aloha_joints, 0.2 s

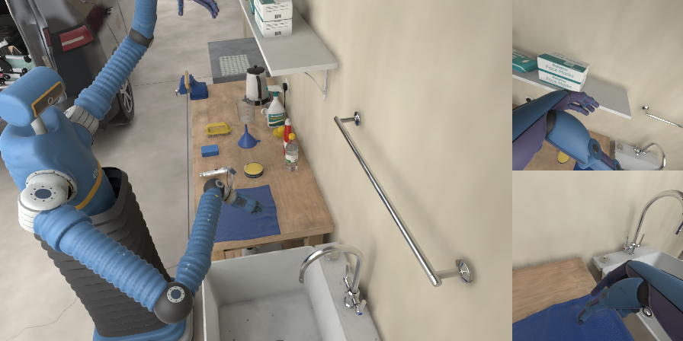R joints 66 40 -82 118 20 -86 137, 722 -72 443, 45 42 -79, 68 -73 0, 22, tips 16 13 144, 14 64 144, 6 37 74, -9 34 60. L joints 123 52 -65 103 92 -84 112, 592 188 1182, 31 -79 -53, -87 -46 17, 116, tips 15 27 139, 23 -111 142, 6 -111 142, -11 -112 137. Torso joints 480. Camera 613 -1126 1556, 8 75 -65, 99 -15 -6
[2.154, 0.906, -1.135, 1.799, 1.607, -1.474, 1.950, 1.00, 0.015, 0.027, 0.139, 0.023, -0.111, 0.142, 0.006, -0.111, 0.142, -0.011, -0.112, 0.137, 1.158, 0.701, -1.434, 2.056, 0.344, -1.503, 2.396, 0.19, 0.016, 0.013, 0.144, 0.014, 0.064, 0.144, 0.006, 0.037, 0.074, -0.009, 0.034, 0.060, 0.480]

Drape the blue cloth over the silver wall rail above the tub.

[2.154, 0.906, -1.135, 1.799, 1.607, -1.474, 1.950, 1.00, 0.015, 0.027, 0.139, 0.023, -0.111, 0.142, 0.006, -0.111, 0.142, -0.011, -0.111, 0.137, 1.158, 0.701, -1.434, 2.056, 0.343, -1.503, 2.396, 0.48, 0.015, -0.010, 0.141, 0.015, 0.092, 0.142, 0.006, 0.034, 0.081, -0.008, 0.032, 0.066, 0.480]
